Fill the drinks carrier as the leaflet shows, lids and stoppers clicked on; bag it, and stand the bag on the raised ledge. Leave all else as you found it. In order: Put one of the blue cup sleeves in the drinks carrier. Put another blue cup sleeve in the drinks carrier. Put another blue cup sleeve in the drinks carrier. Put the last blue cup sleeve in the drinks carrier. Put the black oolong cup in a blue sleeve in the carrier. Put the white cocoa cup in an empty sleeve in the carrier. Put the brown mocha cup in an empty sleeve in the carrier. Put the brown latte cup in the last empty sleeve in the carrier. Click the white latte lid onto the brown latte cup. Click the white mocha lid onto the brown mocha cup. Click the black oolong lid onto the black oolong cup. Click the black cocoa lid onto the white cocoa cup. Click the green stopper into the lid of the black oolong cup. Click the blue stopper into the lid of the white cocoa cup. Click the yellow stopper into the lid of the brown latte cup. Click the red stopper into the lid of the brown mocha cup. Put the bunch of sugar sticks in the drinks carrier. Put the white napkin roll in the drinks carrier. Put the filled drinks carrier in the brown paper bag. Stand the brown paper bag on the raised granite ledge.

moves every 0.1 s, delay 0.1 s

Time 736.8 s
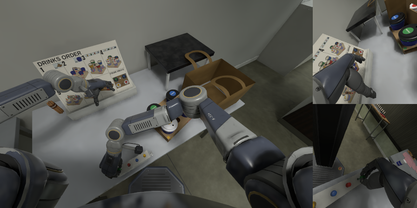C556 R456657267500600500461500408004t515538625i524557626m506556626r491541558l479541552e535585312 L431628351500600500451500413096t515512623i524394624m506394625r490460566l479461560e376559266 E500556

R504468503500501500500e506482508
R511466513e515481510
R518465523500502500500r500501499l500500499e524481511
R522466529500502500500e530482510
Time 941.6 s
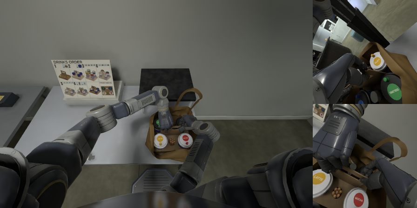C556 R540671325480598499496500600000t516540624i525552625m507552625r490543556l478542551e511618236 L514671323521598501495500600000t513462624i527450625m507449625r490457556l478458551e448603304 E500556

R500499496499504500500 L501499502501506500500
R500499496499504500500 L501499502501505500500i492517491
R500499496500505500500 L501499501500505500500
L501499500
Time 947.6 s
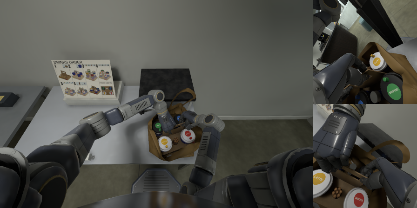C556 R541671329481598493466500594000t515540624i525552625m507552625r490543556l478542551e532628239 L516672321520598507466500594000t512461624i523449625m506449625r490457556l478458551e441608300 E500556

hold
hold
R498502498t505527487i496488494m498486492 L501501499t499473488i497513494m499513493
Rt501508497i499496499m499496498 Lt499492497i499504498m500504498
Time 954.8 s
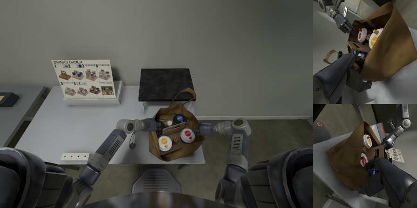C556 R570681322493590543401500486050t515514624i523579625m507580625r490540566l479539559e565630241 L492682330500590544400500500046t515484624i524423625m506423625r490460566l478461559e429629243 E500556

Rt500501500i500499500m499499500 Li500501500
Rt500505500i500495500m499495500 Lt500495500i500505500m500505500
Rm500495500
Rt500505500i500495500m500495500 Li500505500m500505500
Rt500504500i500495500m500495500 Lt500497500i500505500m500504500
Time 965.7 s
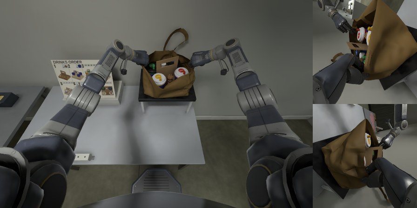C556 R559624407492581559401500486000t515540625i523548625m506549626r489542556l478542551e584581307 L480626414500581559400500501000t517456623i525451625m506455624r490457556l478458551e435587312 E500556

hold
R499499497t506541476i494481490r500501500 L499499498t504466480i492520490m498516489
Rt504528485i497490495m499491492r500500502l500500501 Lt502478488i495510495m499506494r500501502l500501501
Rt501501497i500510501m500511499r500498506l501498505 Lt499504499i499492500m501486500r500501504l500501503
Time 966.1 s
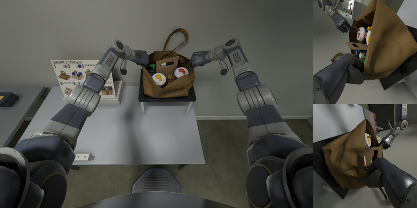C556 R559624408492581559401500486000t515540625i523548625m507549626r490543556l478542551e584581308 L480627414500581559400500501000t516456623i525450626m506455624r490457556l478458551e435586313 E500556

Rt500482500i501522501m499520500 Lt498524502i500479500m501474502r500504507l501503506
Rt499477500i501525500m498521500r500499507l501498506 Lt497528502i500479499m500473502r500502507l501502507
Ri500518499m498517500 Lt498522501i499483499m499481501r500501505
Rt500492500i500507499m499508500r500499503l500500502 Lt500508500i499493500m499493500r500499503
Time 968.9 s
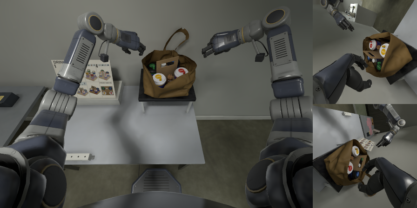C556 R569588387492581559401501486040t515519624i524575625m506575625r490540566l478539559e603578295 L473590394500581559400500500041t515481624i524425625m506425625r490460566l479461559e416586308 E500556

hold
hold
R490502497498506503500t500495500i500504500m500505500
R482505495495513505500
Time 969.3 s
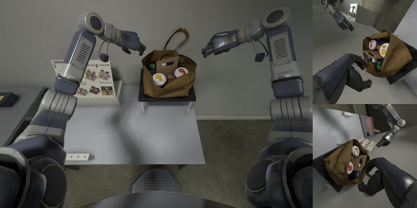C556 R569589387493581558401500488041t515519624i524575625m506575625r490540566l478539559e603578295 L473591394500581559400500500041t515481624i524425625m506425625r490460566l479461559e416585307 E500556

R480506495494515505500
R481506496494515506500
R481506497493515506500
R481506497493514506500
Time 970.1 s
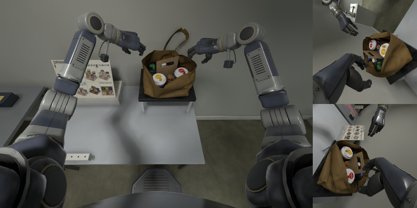C556 R552596384501591542407485534049t515515624i524579625m506580625r490540566l478539559e601587292 L473591394500581559400500500041t515481624i524425625m506425625r490460566l479461559e417586307 E500556

R480506496494515506500
R481507497494514506500
R482507497493514506500
R481507496493515506500
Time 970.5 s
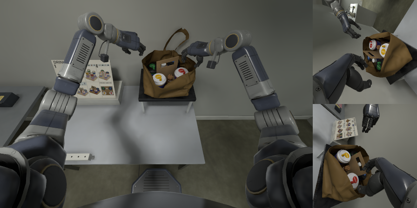C556 R544599383501594533419482556049t515515624i524579625m506580625r490540566l478539559e599590293 L473591394500581559400500500041t515481624i524425625m506425625r490460566l479461559e417586307 E500556

R481507496494515505500
R482507496494515505500e493501506
R482506496494515506500
R482507496494515506500
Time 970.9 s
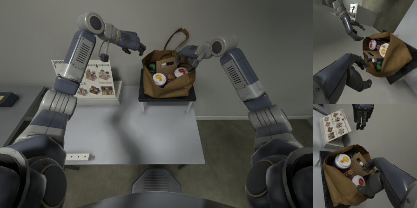C556 R536602382499597523436482575049t515515624i524579625m506580625r490540566l478539559e596591295 L473590394500581559400500500041t515481624i524425625m506425625r490460566l479461559e417585307 E500556

R482512497493514506500
R483517497494514505500
R488522497496511504500
R492526497497506502500
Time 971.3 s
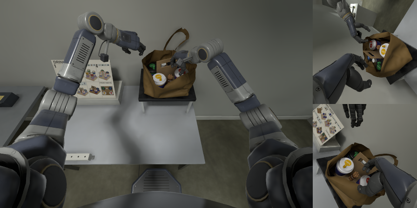C556 R528609381495599515455485588049t515515624i524579625m506580625r490540566l478539559e591594297 L473590394500581559400500500041t515481624i524425625m506425625r490460566l479461559e417585307 E500556

R497528498
R500527499e498510492
R501516499
hold
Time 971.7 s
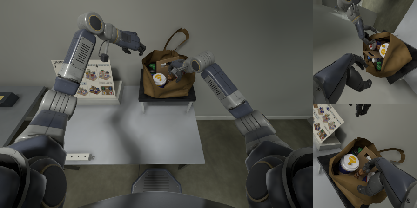C556 R527621380495599512458486590049t515515624i524579625m506580625r490540566l478539559e588600294 L473591394500581559400500500041t515481624i524425625m506425625r490460566l479461559e417586307 E500556

R500500498
hold
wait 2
R501499499
R501499500
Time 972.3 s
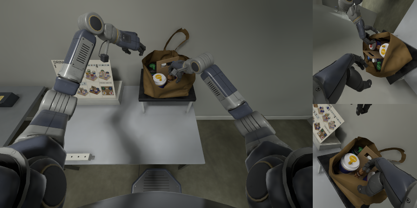C556 R527621380495599513458486590049t515515624i524579625m506580625r490540566l478539559e588601293 L473591394500581559400500500041t515481624i524425625m506425625r490460566l479461559e417586307 E500556

hold
hold
hold
hold
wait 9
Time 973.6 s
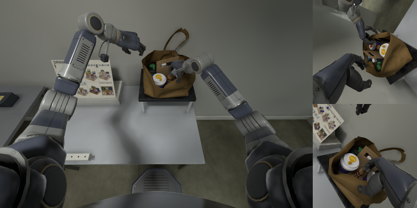C556 R527621381495599513458486590049t515515624i524579625m506580625r490540566l478539559e588601294 L473591394500581559400500500041t515481624i524425625m506425625r490460566l479461559e417586307 E500556

R500506498
R500512498
R500514497500500501500
R501513497
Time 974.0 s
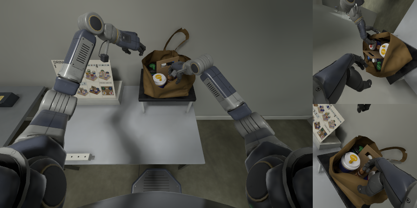C556 R527624381495599513458486590049t515515624i524579625m506580625r490540566l478539559e588602293 L473591394500581559400500500041t515481624i524425625m506425625r490460566l479461559e417586307 E500556

R501513497
R500513498
R500514498
R500512498
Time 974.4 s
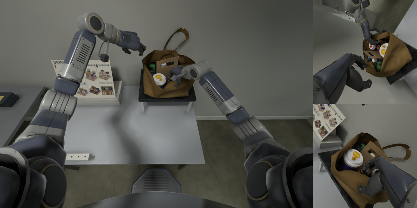C556 R527630380494599512458486590050t515515624i524579625m506580625r490540566l478539559e587605290 L473591394500581559400500500041t515481624i524425625m506425625r490460566l479461559e417586307 E500556

R500507497
R500502498
hold
hold
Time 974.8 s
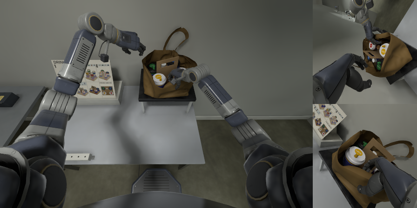C556 R527634380494599512458486590050t515514624i524579625m506580625r490540566l478539559e587607288 L473591394500581559400500500041t515481624i524425625m506425625r490460566l479461559e417586307 E500556

hold
hold
hold
hold
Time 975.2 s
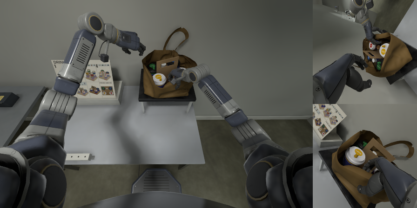C556 R527634380494599513458486590050t515514624i524579625m506580625r490540566l478539559e587607288 L473591394500581559400500500041t515481624i524425625m506425625r490460566l479461559e417586307 E500556

Rt500506500i500495500m500495500
hold
Rt500506500m500495500
Rt500504500i500496500m500496500
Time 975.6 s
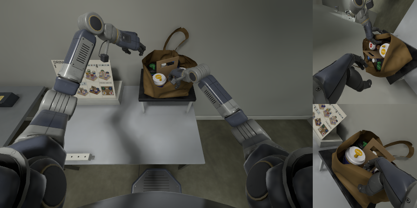C556 R527634380494599513458486590042t515519624i524575625m506576625r490540566l478539559e587607288 L473591394500581559400500500041t515481624i524425625m506425625r490460566l479461559e417586307 E500556

Rt500504500i500496500m500496500
Rt500504500i500496500m500496500
Rt500504500i500496500m500496500
Rt500504500i500496500m500496500
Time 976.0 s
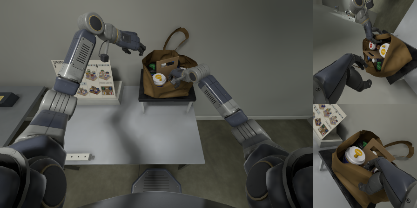C556 R527634380494599513458486590033t515523624i524570625m506571625r490540566l478539559e587607288 L473591394500581559400500500041t515481624i524425625m506425625r490460566l479461559e417586307 E500556

Rt500505500i500496500m500496500
Rt500505500i500496500m500496500
Rt500505500i500496500m500496500
Rt500505499i500496500m500495500
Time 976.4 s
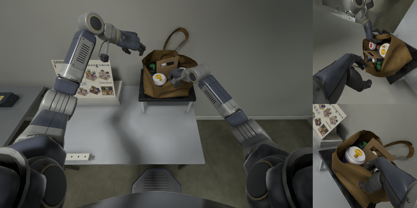C556 R527634380494599513458486590023t515528625i524565625m506566625r490540566l478539559e587607288 L473591394500581559400500500041t515481624i524425625m506425625r490460566l479461559e417586307 E500556

Rt500505499i500496500m500495500
Rt500505500i500496500m500495500
Ri500496500m500495500
Rt500504500i500496500m500495500
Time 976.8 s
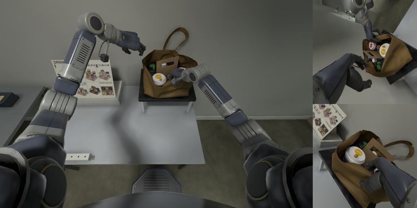C556 R527634380494599513458486590013t515532624i524560625m506560625r490540566l478539559e587607288 L473591394500581559400500500041t515481624i524425625m506425625r490460566l479461559e417586307 E500556

Rt500505500i500496500m500495500
Rt501505500i500495500m500495500
Rt501506500i499495500m500495500
Rt500506500i499495500m500495500
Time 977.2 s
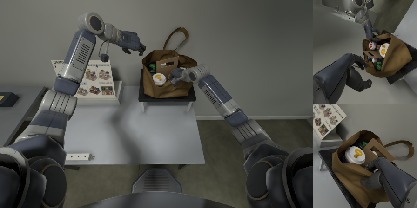C556 R527634380494599513458486590003t515537625i524555625m506554626r490540566l478539559e587607288 L473591394500581559400500500041t515481624i524425625m506425625r490460566l479461559e417586307 E500556

Rt500507500i500495500m500494500
Rt500508499i500495499
Rt501511496i499496498m499494497
Rt503528489i496489495m498487492r500500498l500501498
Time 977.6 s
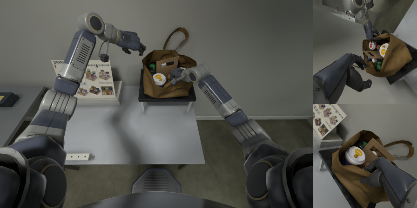C556 R527634380494599513458486590000t514538626i524550626m507551627r490540566l478539559e587607288 L473591394500581559400500500041t515481624i524425625m506425625r490460566l479461559e417586307 E500556

Rt505541479i494483492m498481487r500500497l501500497
Rt506545475i494481491m496479486l501501497
Rr500500497l501501498
Rr500500497l501501498
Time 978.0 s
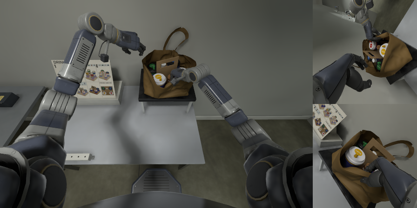C556 R527634380494599513458486590000t514540626i524547625m507551626r490540563l479539557e587607288 L473591394500581559400500500041t515481624i524425625m506425625r490460566l479461559e417586307 E500556

Rl500500498
Rr500501497l500500498
Rl500500498
Rr500501497l500501498
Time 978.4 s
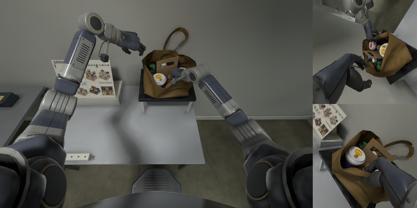C556 R527634380494599513458486590000t514541625i523547625m507551626r490541559l479540554e587607288 L473591394500581559400500500041t515481624i524425625m506425625r490460566l479461559e417586307 E500556

Rl500501498
Rr500501498
Rl500501499
Rr500501499
R500497498
R500495498
R500494498
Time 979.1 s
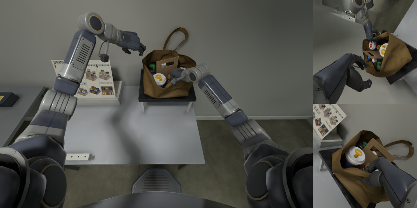C556 R527634380494599512458486590000t514541625i524547625m507551626r490543556l478542551e587607288 L473591394500581559400500500041t515481624i524425625m506425625r490460566l479461559e417586307 E500556

R500493497
R500493497
R500493498
R501492498e503495504
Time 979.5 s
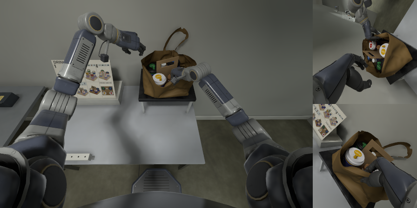C556 R527631379494599512458486590000t514541625i524547625m507551626r490543556l478542551e587606289 L473591394500581559400500500041t515481624i524425625m506425625r490460566l479461559e417586307 E500556

R501492497m497478486e503495504
R501492497e502496503
R500491497
R500491497
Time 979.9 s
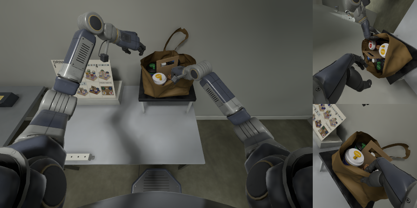C556 R528629379494599513458486590000t514541625i524547625m506551626r490543556l478542551e588605289 L473591394500581559400500500041t515481624i524425625m506425625r490460566l479461559e417585307 E500556

R500490497
R500490497
R500491497
R500492497
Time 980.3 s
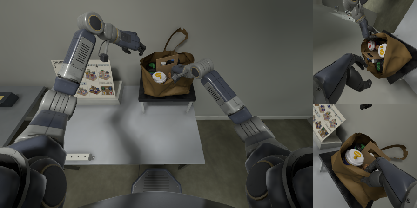C556 R528626378494599513458486590000t514541625i524547625m506550626r490543556l478542551e589604290 L473590393500581559400500500041t515481624i524425625m506425625r490460566l479461559e417585307 E500556

R500492497
R501492497
hold
hold
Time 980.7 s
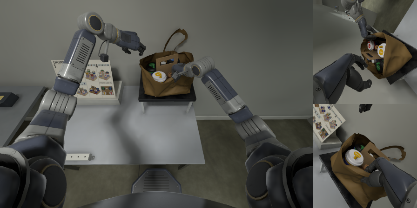C556 R528624378494599513458486590000t514541625i524547625m506550626r490543556l478542551e589603290 L473591393500581559400500500041t515481624i524425625m506425625r490460566l479461559e417585307 E500556

hold
hold
hold
hold
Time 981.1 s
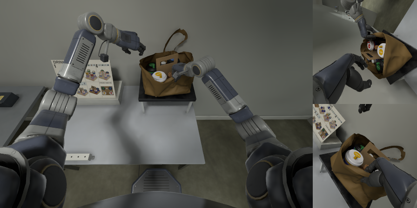C556 R528623378494599513458486590000t514541625i524547625m506550626r490543556l478542551e589603290 L473591393500581559400500500041t515481624i524425625m506425625r490460566l479461559e417586307 E500556

R500499498
R500502497
R500503497
R499503498
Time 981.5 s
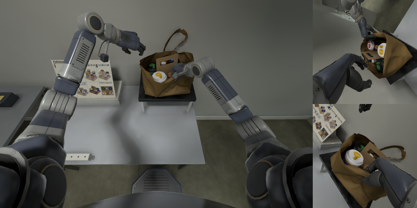C556 R528624378494599513458486590000t514541625i524547625m506550626r490543556l478542551e589604290 L473591394500581559400500500041t515481624i524425625m506425625r490460566l479461559e417585307 E500556

R499503498
R500504498
R500504498
R500503498
